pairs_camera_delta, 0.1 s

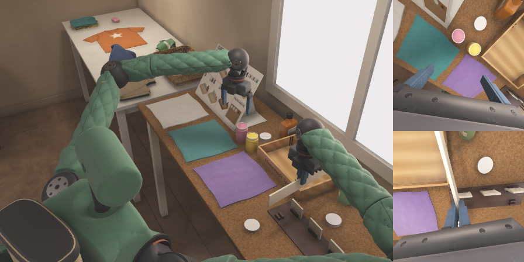R 364 169 1287, 4 81 59, 54 48 -69, 5. L 163 -103 1537, 4 81 59, 76 36 -54, 110. Base. Camera 1057, -4 -81 -59

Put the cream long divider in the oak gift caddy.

R: position x=+2 y=-7 z=+7 rotation rx=+0.2 ry=+4.8 rz=+3.6 grip=-5 | L: position x=+0 y=+0 z=+0 rotation rx=+0.0 ry=+0.1 rz=+0.0 | base forward=+0 left=+0 turn_left=+0.0
